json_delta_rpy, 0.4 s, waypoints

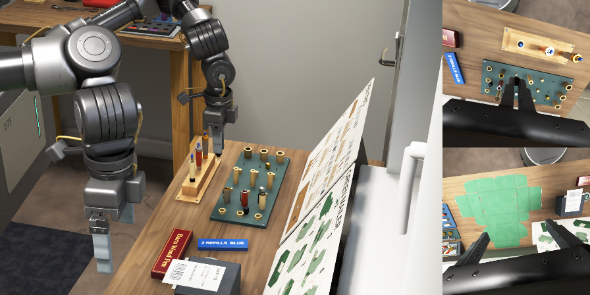R 458 -425 383, 0 0 -100, 0 100 0, 110. L 507 276 145, 1 0 -100, 12 99 0, 9. Base. Camera 726 -1231 1022, -12 86 -50, 99 14 1

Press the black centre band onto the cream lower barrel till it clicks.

{"right": {"position": {"x": 0.0, "y": -0.1, "z": 0.1}}, "left": {"position": {"x": -64.7, "y": 1.4, "z": 17.3}, "rotation": {"roll": 0.0, "pitch": 0.5, "yaw": 0.0}, "grip": 0.00}, "base": {"forward": -0.1, "left": 0.0, "turn_left": 0.0}}
